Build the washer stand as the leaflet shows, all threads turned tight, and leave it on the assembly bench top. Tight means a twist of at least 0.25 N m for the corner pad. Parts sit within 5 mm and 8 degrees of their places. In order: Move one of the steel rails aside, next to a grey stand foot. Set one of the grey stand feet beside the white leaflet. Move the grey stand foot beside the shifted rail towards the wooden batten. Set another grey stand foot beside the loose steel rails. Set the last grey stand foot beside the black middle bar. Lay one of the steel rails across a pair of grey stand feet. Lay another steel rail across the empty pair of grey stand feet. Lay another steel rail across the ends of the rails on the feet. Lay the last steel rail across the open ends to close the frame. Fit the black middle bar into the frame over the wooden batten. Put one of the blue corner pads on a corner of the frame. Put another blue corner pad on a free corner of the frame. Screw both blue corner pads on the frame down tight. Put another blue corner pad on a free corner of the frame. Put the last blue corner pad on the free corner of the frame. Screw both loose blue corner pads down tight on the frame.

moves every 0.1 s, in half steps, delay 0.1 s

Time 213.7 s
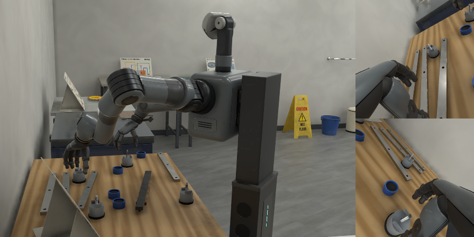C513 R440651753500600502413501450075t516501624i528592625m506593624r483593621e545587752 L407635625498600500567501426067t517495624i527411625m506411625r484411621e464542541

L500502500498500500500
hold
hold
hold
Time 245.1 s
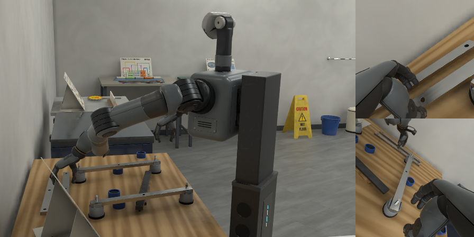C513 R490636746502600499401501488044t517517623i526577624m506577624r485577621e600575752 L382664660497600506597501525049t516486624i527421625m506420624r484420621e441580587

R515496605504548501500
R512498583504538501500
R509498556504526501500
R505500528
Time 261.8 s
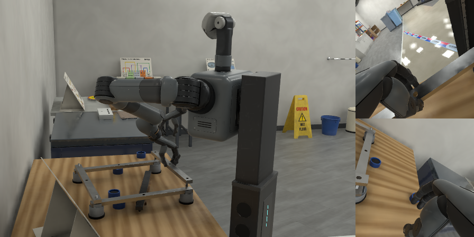C513 R493635769500600502403500524044t517517623i526577624m506577624r485577621e605573750 L495650687503600494408500461024t517471622i526431624m506430624r485430621e439556615

hold
L500500500
L500504500500500498500
L500506500
L500508500
L500508500
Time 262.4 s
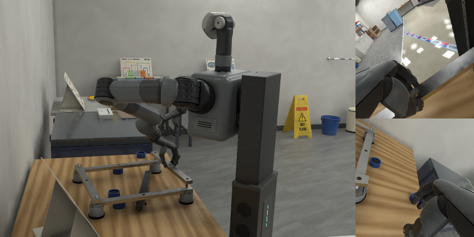C513 R493635769500600502403500524044t517517623i526577624m506577624r485577621e605573750 L495651687504600494408501461024t517471622i526431624m506430624r485430621e439557615

L502510500
L502508500
L500508498
L498508500
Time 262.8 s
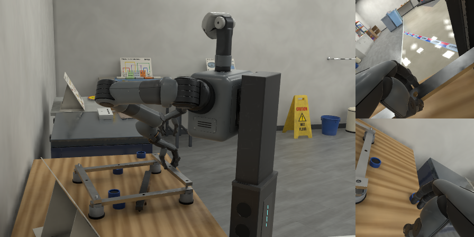C513 R493635769500600502403500524044t517517623i526577624m506577624r485577621e605573750 L495654688504600494408501461024t517471622i526431624m506430624r485430621e439559615

L500510500
L500510500
L500508498
L500508498
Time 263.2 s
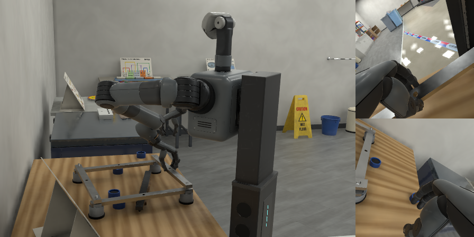C513 R493635769500600502403500524044t517517623i526577624m506577624r485577621e605573750 L494656687504600494408501461024t517471622i526431624m506430624r485430621e439561615

L502508500
L502506500
hold
hold
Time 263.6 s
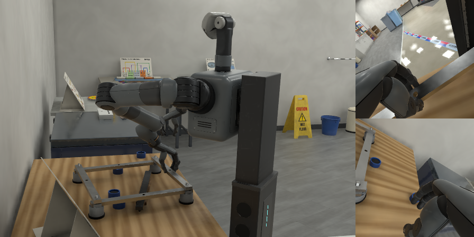C513 R493635769500600502403500524044t517517623i526577624m506577624r485577621e605573750 L495658687504600494408501461024t517471622i526431624m506430624r485430621e440562616

hold
L500500500t502486496i499510498m500504499r500502500
Lt500501500i500501500m500501500r500501500
Li500499500m500499500r500499500
Lt500501500i500498500m500498500r500498500
Lt500501500i500498500m500497500r500497500
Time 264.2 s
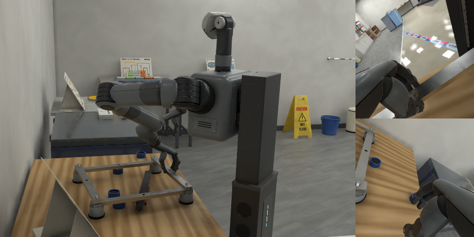C513 R493635769500600502403500524044t517517623i526577624m506577624r485577621e605573750 L495658687504600494408501461028t517474623i526429625m506429624r485429622e440562616

Lt500502500i500497500m500497500r500497500
Lt500510500i501493500m500494500r499494500
Lm500496500
Lt500507501i500497500
Lr500499499
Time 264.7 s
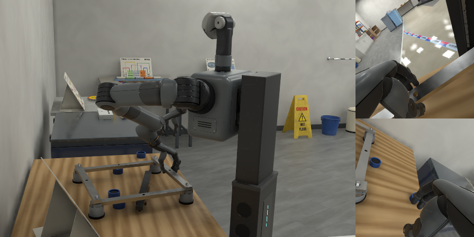C513 R493635769500600502403500524044t517517623i526577624m506577624r485577621e605573750 L495658687504600494408501461041t517481623i526423625m506424624r485424622e440562616

hold
hold
R495504480500498500500 L497478497e497482495
R490508456500496500500t500497500i500503500m500503500r500503500 L490454491e493462486
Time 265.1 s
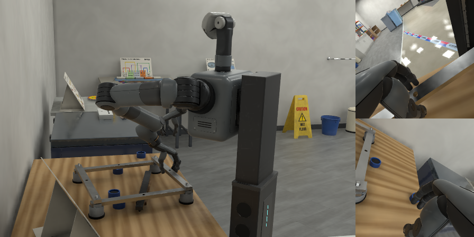C513 R493635769500600502403500524044t517517623i526577624m506577624r485577621e605573750 L495658687504600494408501461044t517483624i526423625m506423625r485423621e440562616

R485514428498496500500 L468436478500492502500
R481518409498494500500m500503500 L448432460500478502500
R475520393498492500500 L425444444500454502500
R473522384498492500500 L410464432500434502500e503430381
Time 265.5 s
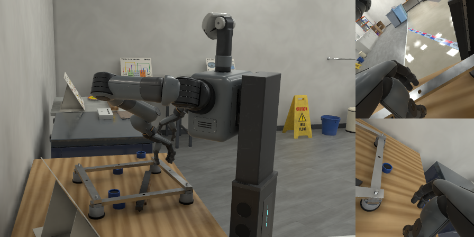C513 R490639753501600501402500520049t517514623i527580624m506580624r484580621e604580749 L487644682503600495413500450044t517483624i526423625m506423625r485423621e437552607

R473522384498492501500 L402480428500430502500e515436382
R475522387498492501500 L400488428500432502500e525450389
R476524389498494501500 L399492425499434504500
R477524387498492500500 L397492425499436504500
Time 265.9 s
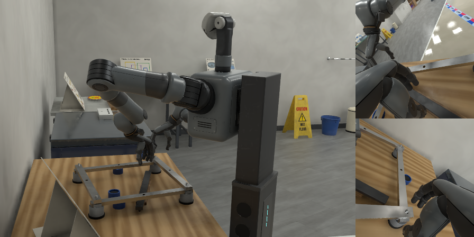C513 R484644728500600500401500515050t517514623i527580624m506580624r484580621e597594746 L465640666504600497449500414044t517483624i526423625m506423625r485423621e440539581

R475524385496492499500 L395492425499436504500
R473524384496492501500 L393492424499434504500
R473524386498492501500 L395492425499434504500
R475524387498492500500 L397494425499436504500
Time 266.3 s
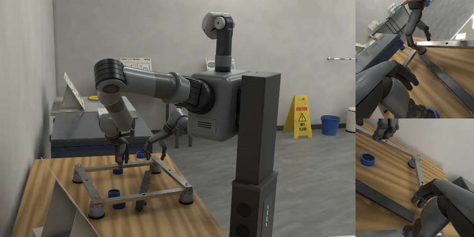C513 R478650703500600498400500509050t517514623i527580624m506580624r484580621e587609738 L443638650502600499495499400044t517483624i526423625m506423625r485423621e450537558

R475524387498492500500 L395494425499436504500
R476526389496492501500 L395492426501436504500
R477528395496492501500 L398492429501438504500
R479528408498494501500e457524456 L411494437499444504500
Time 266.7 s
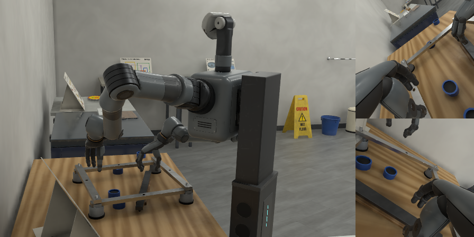C513 R472656679501600496400501503050t517514623i527580624m506580624r484580621e575620727 L420636634500600500541500409044t517483624i526423625m506423625r485423621e460539545

R484526432498496500500 L430496450500454502500
R492524459 L450496467501468502500
R497516481 L475496484500484502500
R500506494500500502500
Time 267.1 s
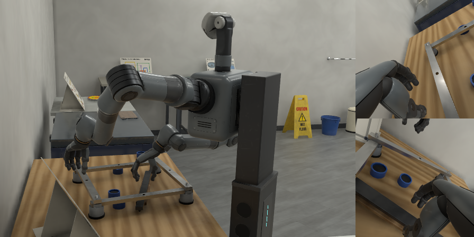C513 R469661666501600495400501501050t517514623i527580624m506580624r484580621e567624719 L407636624499600500566501425044t517483624i526423625m506423625r485423621e464539542

hold
L501500502
hold
hold
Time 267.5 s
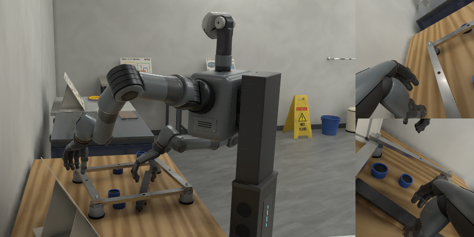C513 R469661665500600495400500501050t517514623i527580624m506580624r484580621e567624719 L407635624499600499567500425044t517483624i526423625m506423625r485423621e464539542

R500514502
R497530503t500503500i500497500m500497500r500497500
R498540501t500506500i500495500m500495500r500495500
R500538500
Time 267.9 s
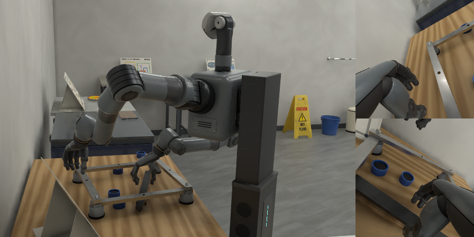C513 R469665666500600495400500501047t517515623i526579624m506579624r485579621e568624718 L407635624499600499567500425044t517483624i526423625m506423625r485423621e464539542

R500524500i500496500m500495500r500495500
R500508500i500499500m500499500
Rt501510499i500494500m500497500
Rt500502500i500496500m500496500r500496500
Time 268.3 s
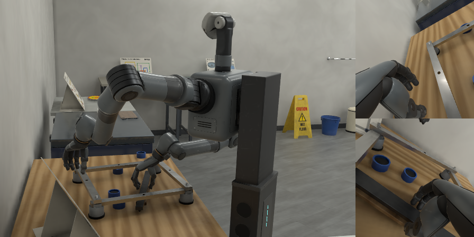C513 R469670666500600495400500501038t517520623i526575624m506574624r485573621e569625718 L407635624499600499567500425044t517483624i526423625m506423625r485423621e464539542

Rt500506501i499491500m500490500r501491500
R500500500t500498501i499495500m500494500r500495500
Rt500508499i500496499m500499499r500497500
Rt502521494i499492497m500499498r500497499
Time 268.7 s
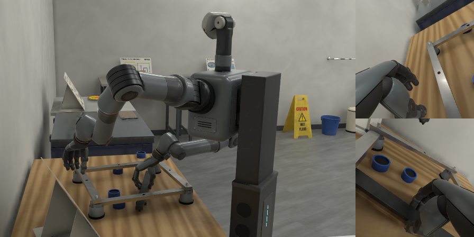C513 R469670666500600495400500501028t517523624i525567625m506567625r486567621e569625718 L407635624499600499567500425044t517483624i526423625m506423625r485423621e464539542

Rt503532488i499487495m500496497r500496499
Rt503529490i499486496m500494498r500495499
Rt503529490i499482495m500491498
hold
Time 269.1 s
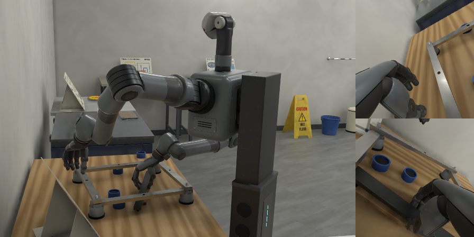C513 R469670666500600495400500501024t517528623i525568624m506568624r486567621e569625718 L407635624499600499567500425044t517483624i526423625m506423625r485423621e464539542

Rr500494498
hold
R500500500498500500500
R498498501495494503500
R495496503495484505500
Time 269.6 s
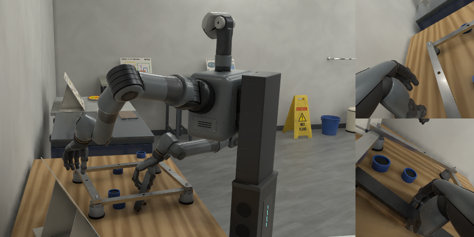C513 R469670666500600494400500499024t518527623i525568624m506567624r486566621e569624718 L407635624499600499567500425044t517483624i526423625m506423625r485423621e464539542

R486496505495470505500
R480498505498460501500
R478498507500456500500
R478498507498454500500
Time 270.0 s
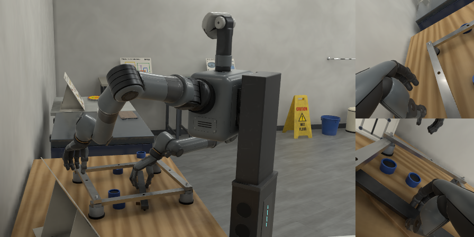C513 R466670667500600492403498477024t518527623i525568624m506567624r486566621e565621725 L407635624498600499567501425044t517483624i526423625m506423625r485423621e464539542

R478498507498452500500
R478498507500454500500
R478498505500454500500e432444543
R478498505498454500500
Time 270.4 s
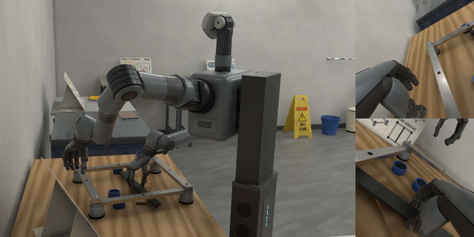C513 R461669668503600492416498445024t518527623i525568624m506567624r486566621e554612735 L407635624499600499567500425044t517483624i526423625m506423625r485423621e464539542

R478500507498454500500
R478500507500454500500
R476498504500454500500
R476498506500454500500
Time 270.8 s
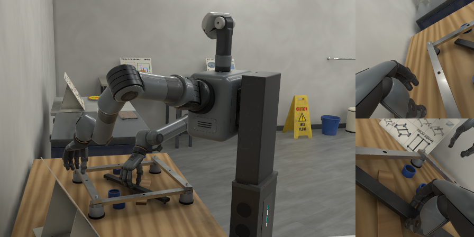C513 R456669669506600494440498420024t518527623i525568624m506567624r486566620e539600741 L407635624499600499567500425044t517483624i526423625m506423625r485423621e464539542

R478498505500458500500
R483496502498464500500t502529489m500493498r500496499
R492496500498478500500
hold
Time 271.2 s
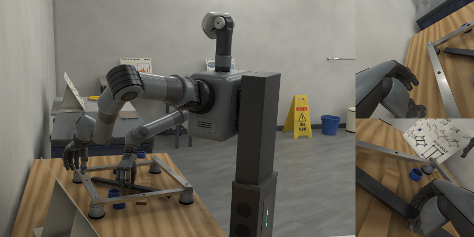C513 R451669670508600495466498406024t517527623i525568624m506567624r486567621e527594737 L406635624499600499567500425044t517483624i526423625m506423625r485423621e464539542

hold
hold
R500478500
R500454500
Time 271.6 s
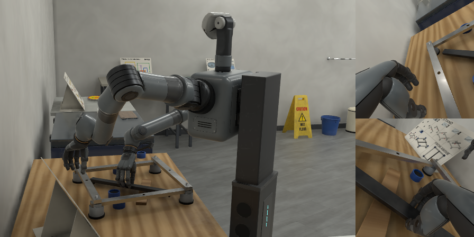C513 R452668670508600495466498406024t517527623i525568624m506568624r486567621e527594737 L407635624499600499567500425044t517483624i526423625m506423625r485423621e464539542

R501430502502504500500
R502420500502510500500
R502434500500526500500
R502456500500542500500
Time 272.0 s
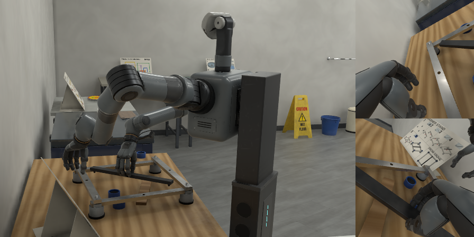C513 R452653670507600495457498410024t517527623i525568624m506568624r486567621e529588743 L407635624499600499567500425044t517483624i526423625m506423625r485423621e464539542

R504476501500548500500
R502484499500548500500
R503490497500548500500
R502494499501548502500
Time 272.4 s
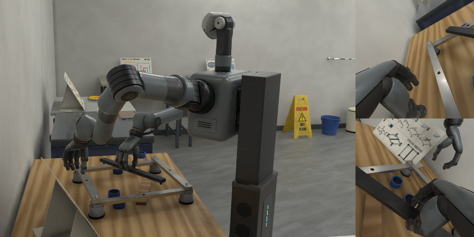C513 R452649670505600493431498427024t517527623i525568624m506568624r486567621e535589746 L407635624499600499567500425044t517483624i526423625m506423625r485423621e464539542

R502498499501546502500
R500500498502542500500
R500508500500530500500
R500514500500518500500
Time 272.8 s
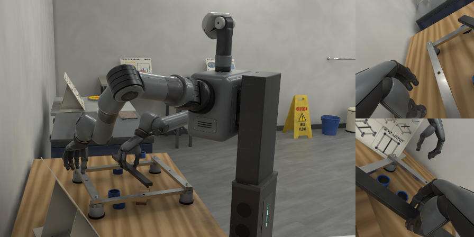C513 R452649670501600494412498453024t517527623i525568624m506568624r486567621e541598744 L407635624499600499567500425044t517483624i526423625m506423625r485423621e464539542

hold
hold
R502500500
hold
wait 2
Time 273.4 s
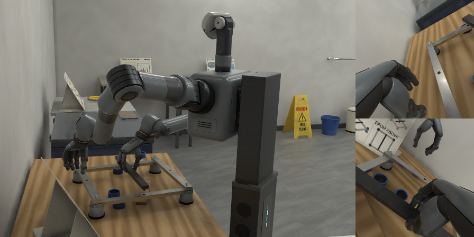C513 R452651670501600493410498457024t517527623i525568624m506568624r486567621e543601742 L407635624499600499567500425044t517483624i526423625m506423625r485423621e464539542

R500506502
R498512501
R498514501502500500500
R498512500
R500508500
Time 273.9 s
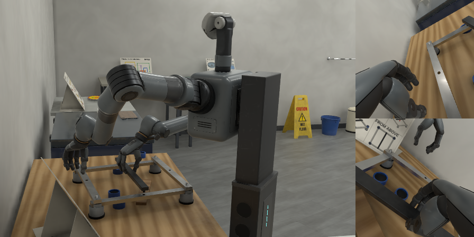C513 R452653670501600494410498457024t517527623i525568624m506568624r486567621e543601742 L407635624499600499567500425044t517483624i526423625m506423625r485423621e464539542

hold
hold
R500498500500500502500
R500500500
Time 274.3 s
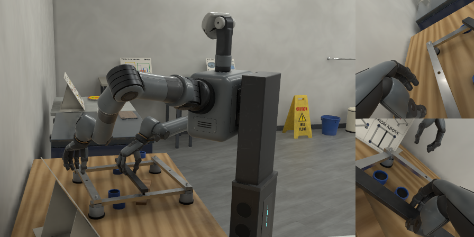C513 R452654670501600494410498457024t517527623i525568624m506568624r486567621e543602741 L407635624499600499567500425044t517483624i526423625m506423625r485423621e464539542

R502502500499502504500
R502506500
R500508500
R500508498
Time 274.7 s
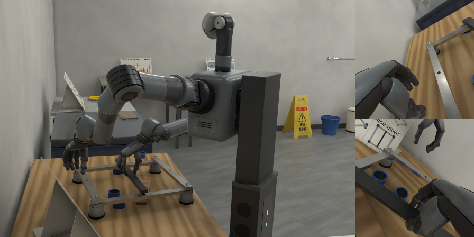C513 R452655670499600494409496458024t517527623i525568624m506568624r486567621e544603741 L407635624499600499567500425044t517483624i526423625m506423625r485423621e464539542

R500508498
R500510500
R500508500
hold
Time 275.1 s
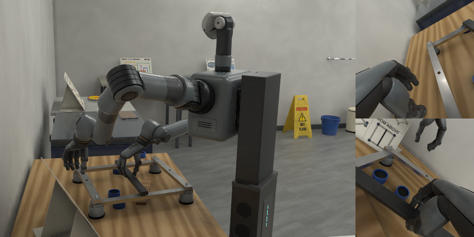C513 R452657670499600494409496458024t517527623i525568624m506568624r486567621e544604740 L406635624499600499567500425044t517483624i526423625m506423625r485423621e464539542

hold
hold
R500500500t501515496i499491498m500496499r500498499
Rt500501500i500499500m500499500r500499500
Rt500499500i500501500m500501500r500501500
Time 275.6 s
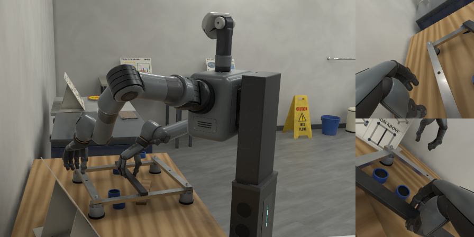C513 R452658670499600494409496458024t517527623i525568624m506568624r486567621e544604740 L407635624499600499567500425044t517483624i526423625m506423625r485423621e464539542

Rt500499500i500502500m500502500r500502500
Rt500499500i500502500m500503500r500503500
Rt500498500i500502500m500503500r500503500
Rt500491500i501508500m500507500r499508500
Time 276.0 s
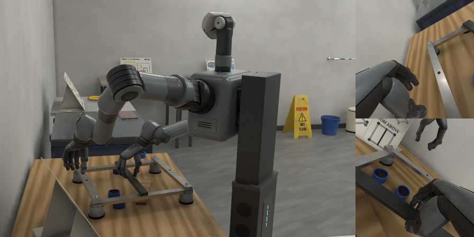C513 R452658670499600494409496458029t517524623i526570625m506570625r485569621e544604740 L407635624499600499567500425044t517483624i526423625m506423625r485423621e464539542

Ri501507500
Rt500494500i500504500
Ri500501500
hold
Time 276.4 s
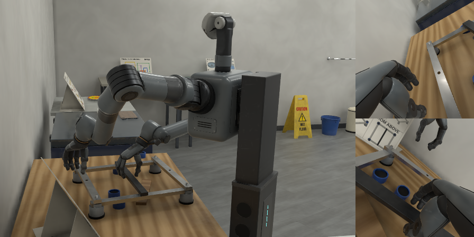C513 R452658670499600494409496458044t517517623i526577625m506577625r485577621e544604740 L407635624499600499567500425044t517483624i526423625m506423625r485423621e464539542

hold
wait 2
R503478505 L512510511500512500500
R505456512e499474520 L527522523500526500500t500503500i500498500m500497500r500498500
R514438534500504500500 L544534538500540500500t500508500i501492500m500492500r499492500
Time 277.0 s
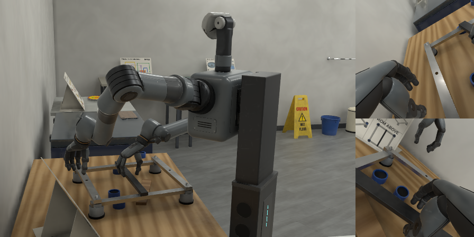C513 R452653671499600494409496458044t517516623i526577625m506577625r485577621e544602742 L409638626499600499559500420044t517484624i526423625m506423625r485422621e462540543

R526434562500508498500 L556544547500552500500t500513500i501488500m500487500r499487500
R536446589500516498500 L569552556500562500500e453506548
R542462605502524499500 L571554561502568500500
R548480615503526497500 L566554560502568500500
